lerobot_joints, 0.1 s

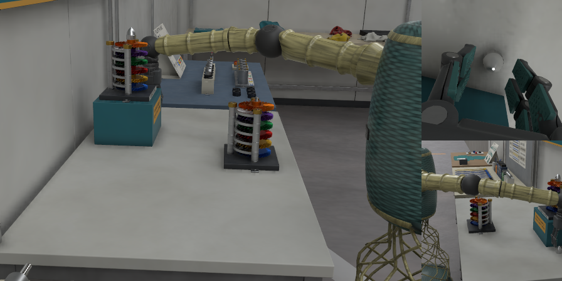R joints 98 38 59 34 -65 -81 -107, 968 -607 63, 0 0 -100, -99 -17 0, 53. Torso joints 561. Base. Camera 365 1388 579, 17 -94 -30, -98 -19 3
{"j1.pos": 98.4, "j2.pos": 37.5, "j3.pos": 58.6, "j4.pos": 34.3, "j5.pos": -64.6, "j6.pos": -81.4, "j7.pos": -106.6, "grip.pos": 48, "t1.pos": 560.6, "forward.pos": 0.0, "left.pos": 0.0, "turn_left.pos": 0.0}

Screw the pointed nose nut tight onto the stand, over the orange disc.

{"j1.pos": 97.7, "j2.pos": 37.7, "j3.pos": 58.2, "j4.pos": 34.9, "j5.pos": -64.3, "j6.pos": -79.9, "j7.pos": -106.3, "grip.pos": 48, "t1.pos": 561.3, "forward.pos": 0.0, "left.pos": 0.1, "turn_left.pos": 0.0}
